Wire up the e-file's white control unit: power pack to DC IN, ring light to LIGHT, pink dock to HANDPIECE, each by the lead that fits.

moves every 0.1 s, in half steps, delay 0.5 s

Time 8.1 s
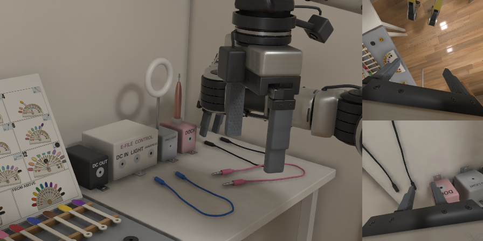C518 R528627616484598514430499429041e527574534 L527558401500600500529500404110e584516358

hold
R500500500
R500504500502500499490
R502516499
R504528499500500500490
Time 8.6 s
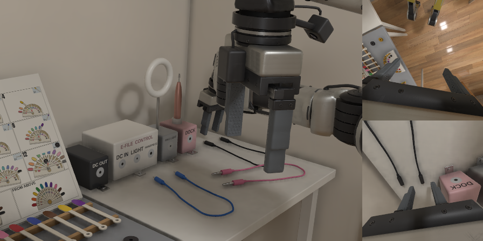C518 R529629625486598512432499427041e537575546 L527558401500600500529500404110e584516358

R504534499
R504534499
R502528499e500504500
R501518497
R500508500
R500504500
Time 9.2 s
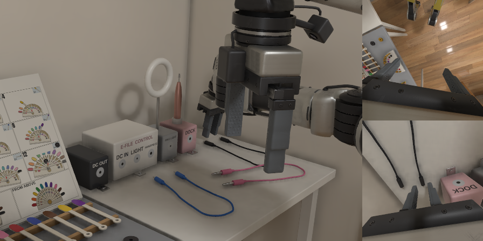C518 R529631625486598513432500427026e536576545 L527558401500600500529500404110e584516358

R500504500
hold
hold
R500502500500500500474
hold
